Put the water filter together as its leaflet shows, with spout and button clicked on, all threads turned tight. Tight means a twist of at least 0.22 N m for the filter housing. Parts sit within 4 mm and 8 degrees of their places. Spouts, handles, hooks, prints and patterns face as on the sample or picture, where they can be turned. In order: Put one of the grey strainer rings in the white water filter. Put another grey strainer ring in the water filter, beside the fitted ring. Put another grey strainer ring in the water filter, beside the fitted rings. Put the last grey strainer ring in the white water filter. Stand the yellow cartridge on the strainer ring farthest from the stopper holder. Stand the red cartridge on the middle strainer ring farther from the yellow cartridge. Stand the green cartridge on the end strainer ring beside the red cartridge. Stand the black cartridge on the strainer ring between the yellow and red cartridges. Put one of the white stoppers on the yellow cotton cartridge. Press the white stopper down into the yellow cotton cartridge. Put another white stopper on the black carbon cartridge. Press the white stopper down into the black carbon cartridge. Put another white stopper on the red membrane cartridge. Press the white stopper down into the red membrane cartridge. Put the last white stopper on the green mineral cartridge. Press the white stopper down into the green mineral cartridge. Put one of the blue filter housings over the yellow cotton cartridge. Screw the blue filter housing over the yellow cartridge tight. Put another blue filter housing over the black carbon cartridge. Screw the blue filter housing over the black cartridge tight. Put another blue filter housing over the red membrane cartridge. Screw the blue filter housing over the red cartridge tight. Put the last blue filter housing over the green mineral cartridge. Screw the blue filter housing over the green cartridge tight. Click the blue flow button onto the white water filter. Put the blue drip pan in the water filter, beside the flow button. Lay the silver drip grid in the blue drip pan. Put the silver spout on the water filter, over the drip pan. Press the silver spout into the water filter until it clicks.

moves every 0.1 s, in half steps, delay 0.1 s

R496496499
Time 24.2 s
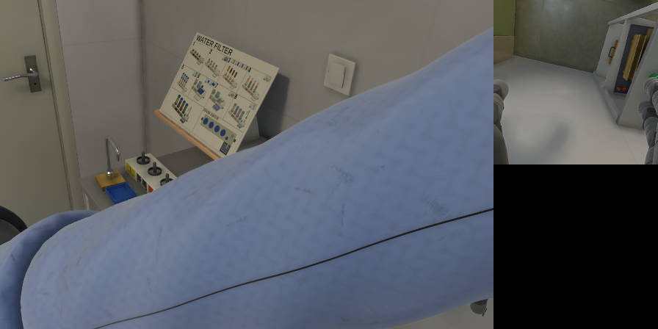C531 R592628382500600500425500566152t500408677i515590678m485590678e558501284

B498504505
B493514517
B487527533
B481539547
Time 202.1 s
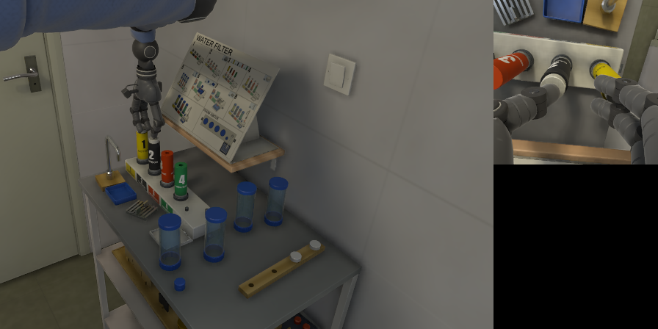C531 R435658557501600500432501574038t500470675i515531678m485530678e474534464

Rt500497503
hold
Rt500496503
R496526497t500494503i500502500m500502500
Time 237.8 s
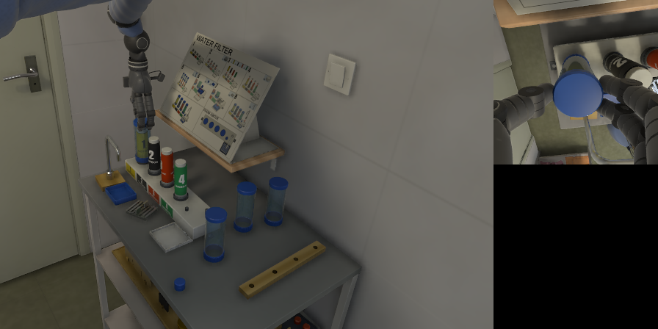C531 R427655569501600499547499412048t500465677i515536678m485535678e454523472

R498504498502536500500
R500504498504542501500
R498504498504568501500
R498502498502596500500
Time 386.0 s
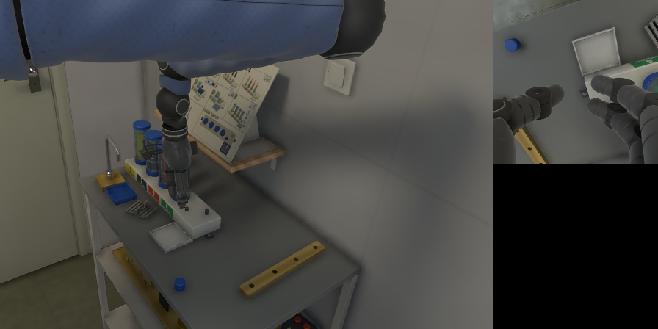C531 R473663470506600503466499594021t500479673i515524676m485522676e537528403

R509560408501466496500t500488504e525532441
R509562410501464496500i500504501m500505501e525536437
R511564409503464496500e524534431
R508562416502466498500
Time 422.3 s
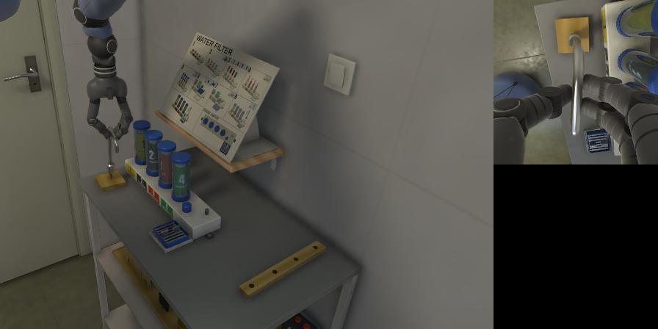C531 R413650533502600499591499542005t500487676i515514678m485515678e468500465

R549482441500536500500
R552482437500536500500
R551482439498536500500
R551482439498536500500
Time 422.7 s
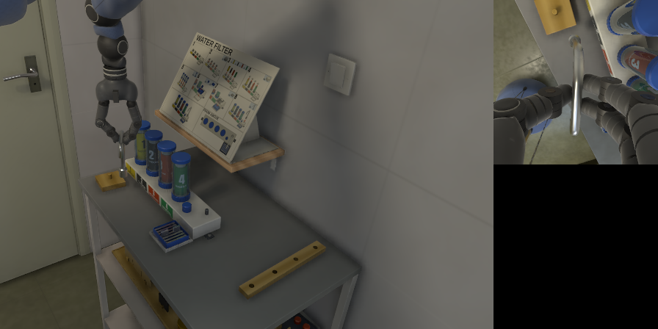C531 R424647521501600499598499518005t500487676i515514678m485515678e482499457

R551484439498536500500
R552484437498538500500e562494452
R553484439498538500500
R555482439498536500500
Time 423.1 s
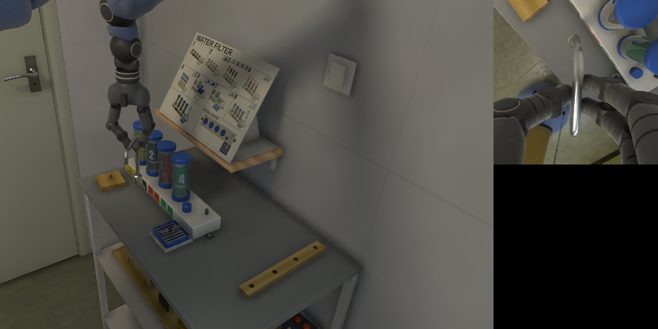C531 R435644508501600498600499491005t500487676i515514678m485515678e497497447

R555484439496536499500
R557484442496538499500
R560486448498540500500
R565486455498540500500
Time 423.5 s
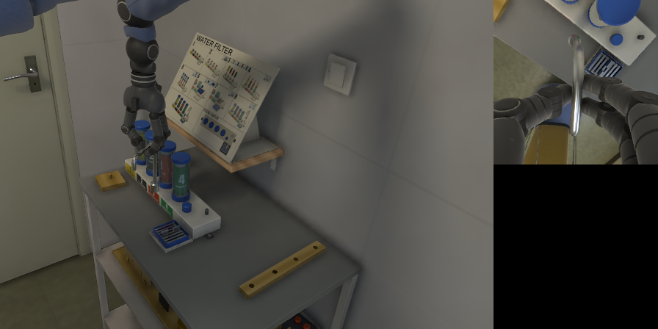C531 R448641496500600497593499464005t500487676i515514678m485515678e510497434

R570488466498538502500e554502437
R574490479498538502500
R576498491500538500500
R575506499500540500500t500508497i500492497
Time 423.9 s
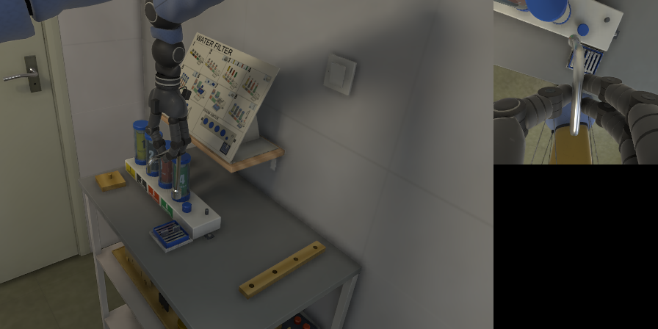C531 R463639490497600496579500439005t500487676i515514678m485515678e522497421

R568516504498538500500
R556522504498532500500
R538520504500524498500
R522512503502516498500
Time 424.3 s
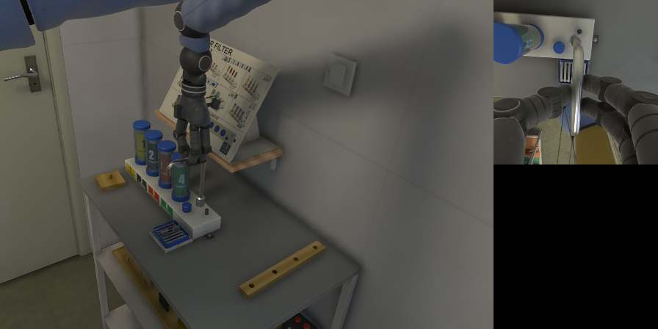C531 R477643490496600496561499421005t500486676i515514678m485515678e528502413

R506504501500508498500
hold
hold
R498496498
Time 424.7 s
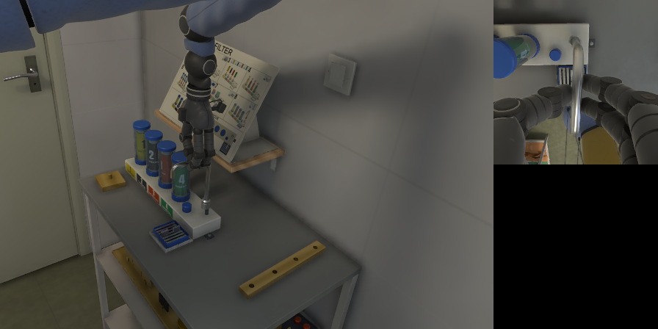C531 R479645491496600496557499418005t500486676i515514678m485515678e529504413

hold
R498498500500498498500
R498498502500496498500
R498498502500494498500
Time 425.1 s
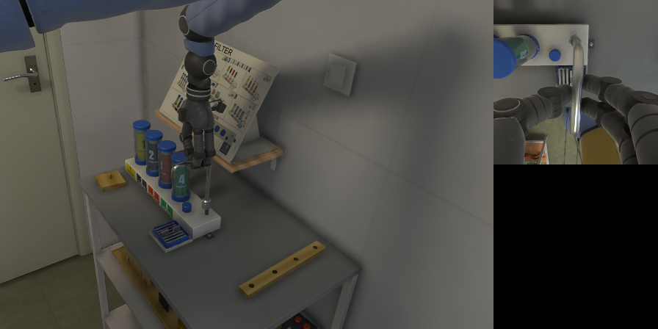C531 R479645491497600496558499418005t500486676i515514678m485515678e529504413

R498498502500494498500
R498498502501496496500
R498498502499496496500
R498500502
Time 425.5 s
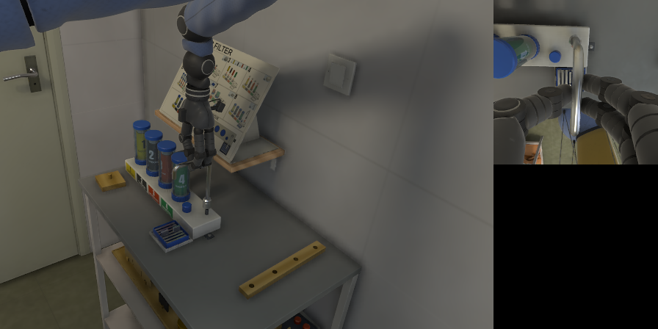C531 R480645492499600496561498420005t500486676i515514678m485515678e528503414

R496502499
R496502497
hold
hold
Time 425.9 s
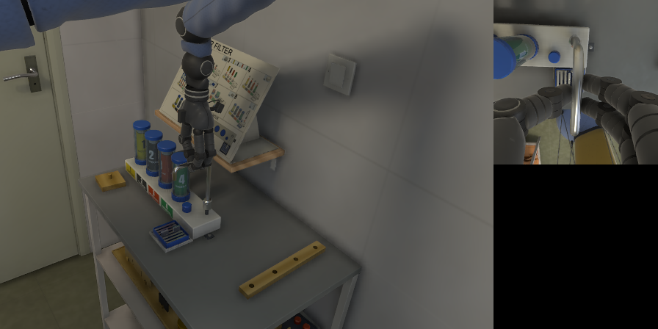C531 R480646492500600496561497421005t500486676i515514678m485515678e527503415

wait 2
R496498499e497498504
R496504499
R496506499
R498508498
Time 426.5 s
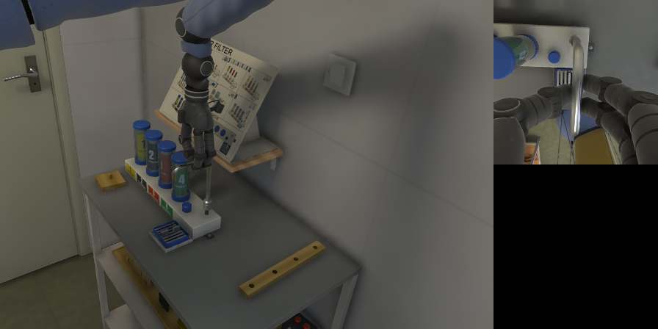C531 R480647492500600496561497421005t500486676i515514678m485515678e527503416

R498508500
R498508498e504518499
R496508497e507524497
Re507524497
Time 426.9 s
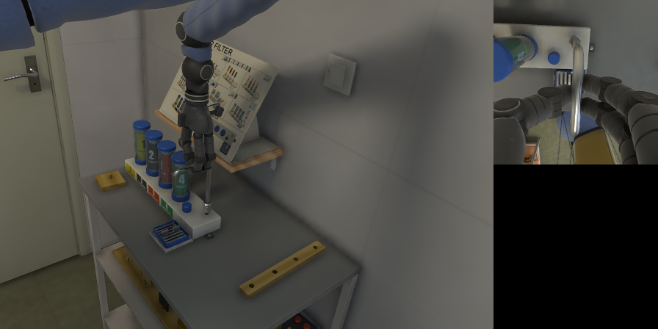C531 R480649492500600496561497421005t500486676i515514678m485515678e527505416

hold
hold
hold
Rt500506498i500494497m500494498
Rt500502499i500498499m500498499
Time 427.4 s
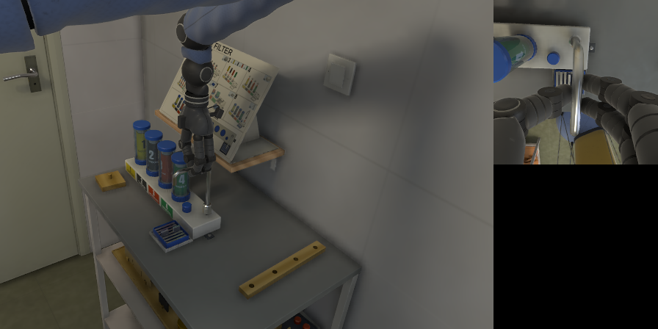C531 R480650492500600496561497421005t500486676i515514678m485515678e528507416

R498498500500502500500t500499500i500501500m500501500
R498500500t500498500i500502500m500502500
R496514499502502500500t500497500i500503500m500503500
R496532497t500496500i500504500m500504500
R496556497504500499500t500492500i500507500m500507500
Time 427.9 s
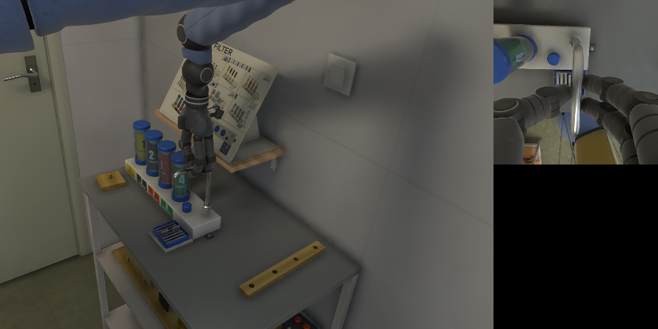C531 R480651492499600496560497420010t500484677i515516678m485517678e528508416

R496570499504498499500t500494500i500505500m500504500
R494578497504498499500t500496500m500503500
R494578497504498499500e506576499
R496564497504500499500
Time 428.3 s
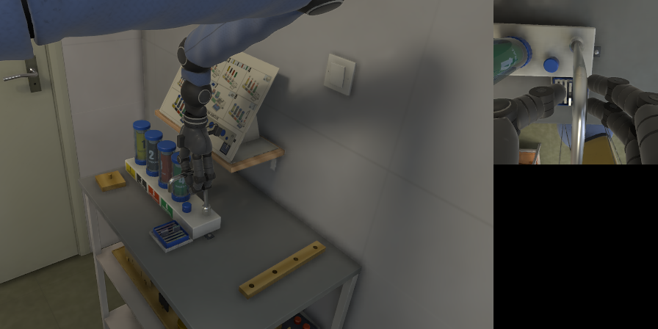C531 R479665492500600498561499421022t500477677i515522678m485522678e527518418

R496548497504500499500
R496528499
R498522498
R502512502
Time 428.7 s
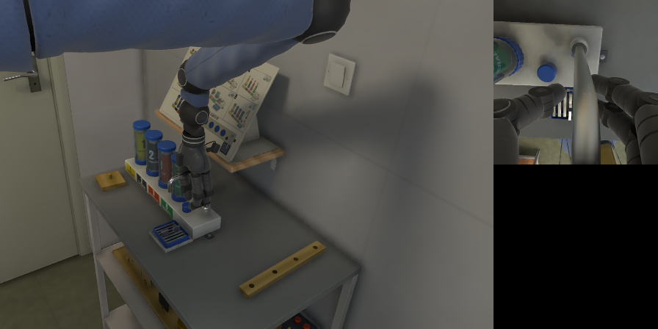C531 R479677492501600500561500421023t500476677i515522678m485523678e528528418

R505506505
R511504508
R513504508
R511508508
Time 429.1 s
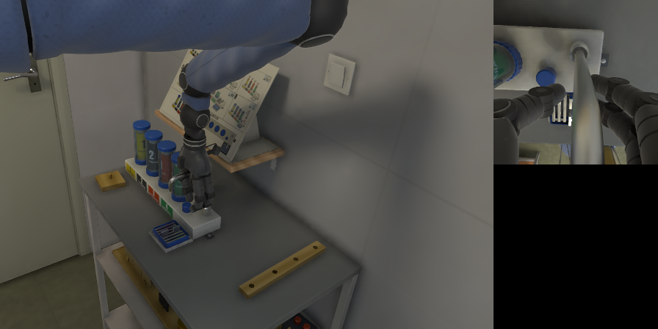C531 R480679493501600501561500421023t500476677i515522678m485523678e527529418

R507516505
R506524503
R504530499
hold
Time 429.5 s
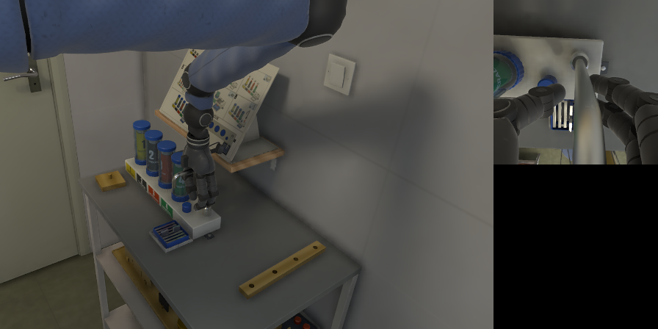C531 R482679495501600501561500421023t500476677i515522678m485523678e527529419

R501528496
hold
hold
R501514494t500496500i500504500m500504500
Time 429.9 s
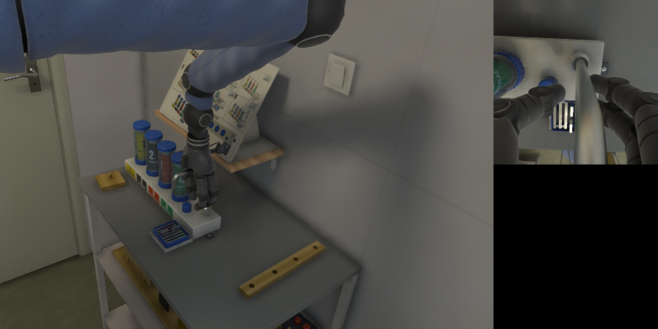C531 R482679495502600502561501421023t500476677i515522678m485523678e527529419

R501494494t500487500i500513500m500512500
R501464496t500480500i500520500m500520500
R499428496t500481500i500520500m500519500
R497398495i500513500
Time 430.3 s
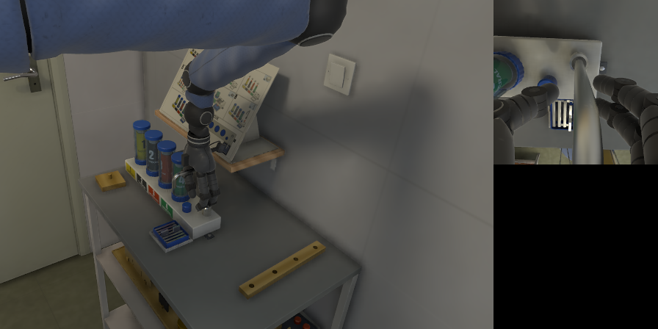C531 R483677495502600501561499421045t500465677i515533678m485533678e527528418

R493390493e511440479
R495396495e509442481
R496408499e504448486
R498428500
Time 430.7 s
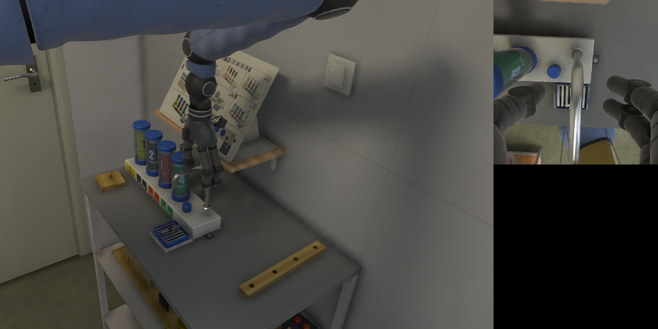C531 R483655494501600501561501421069t500453677i515545678m485545678e531515413

R501446496
R507456479
R516458460
R527456439
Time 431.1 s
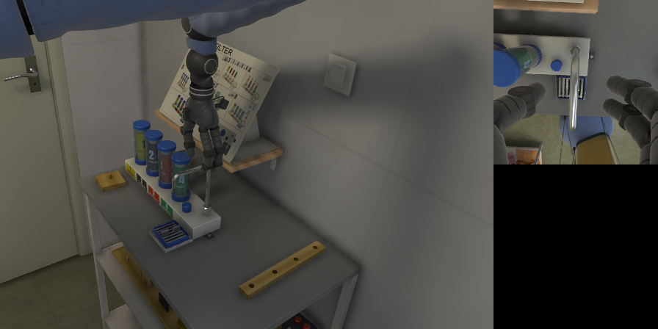C531 R483643493501600501561500421069t500453677i515545678m485545678e532508409

R533456426
R533460424
R530464434e529482427
R521472453e520488446
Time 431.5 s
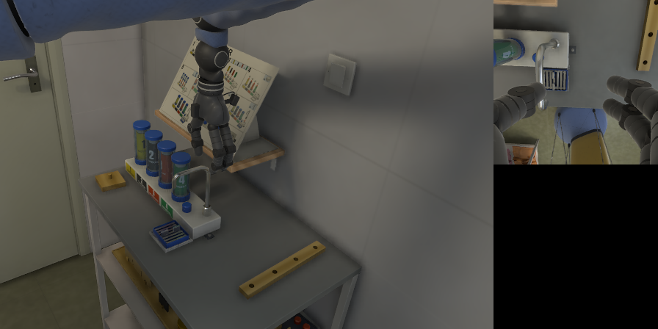C531 R490635479501600501561501421069t500453677i515545678m485545678e540504393

R510478471e511494469
R504488486
hold
hold
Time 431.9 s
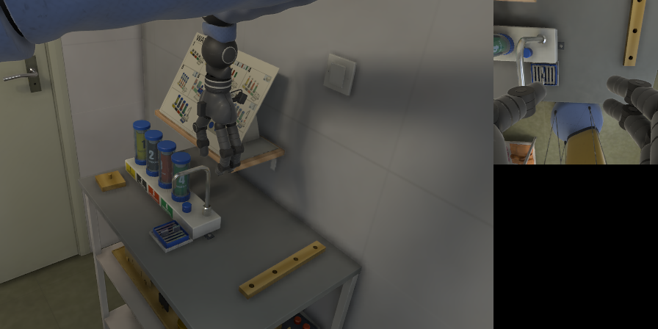C531 R494630472500600501561500421069t500453677i515545678m485545678e542501385

hold
hold
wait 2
R496498499
hold
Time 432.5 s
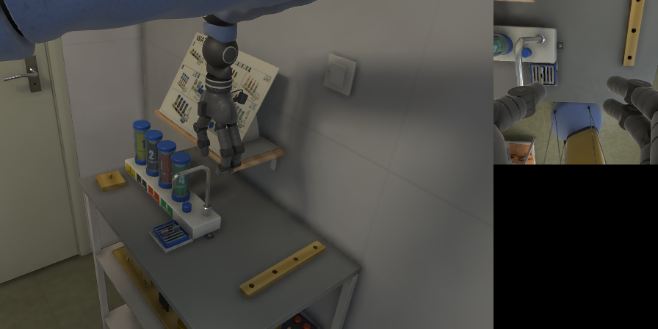C531 R494630471500600500561500421069t500453677i515545678m485545678e542501385

hold
hold
hold
hold
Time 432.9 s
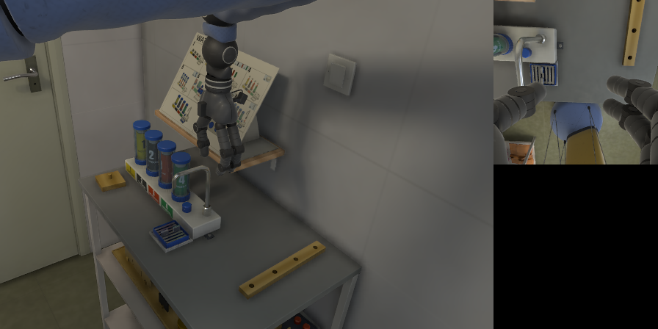C531 R494630472500600500561500421069t500453677i515545678m485545678e542502385

hold
hold
hold
hold
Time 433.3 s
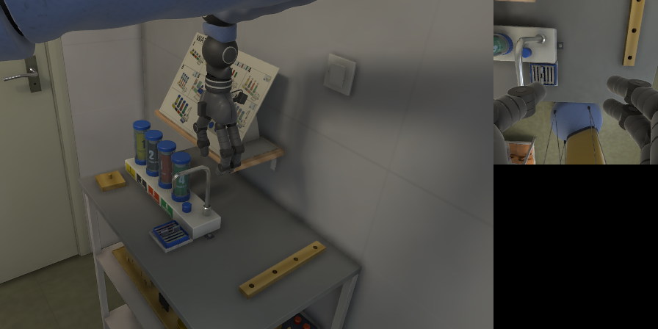C531 R494630472500600500561500421069t500453677i515545678m485545678e542502385

done
